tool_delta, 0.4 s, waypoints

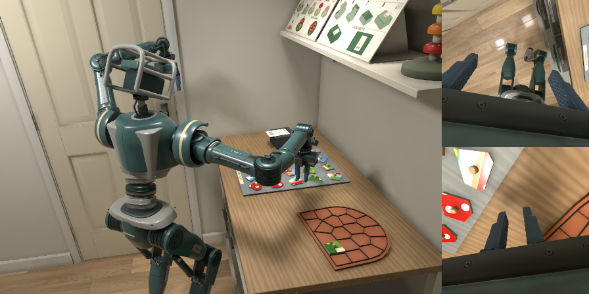R 282 750 1187, 0 100 -1, 84 -1 -54, 24. L -291 445 1622, 0 100 0, 86 0 -51, 110. Base. Camera 834, -3 44 90, 100 7 0

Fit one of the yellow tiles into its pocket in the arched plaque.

R566447516500499535500 L500500500 B500500500
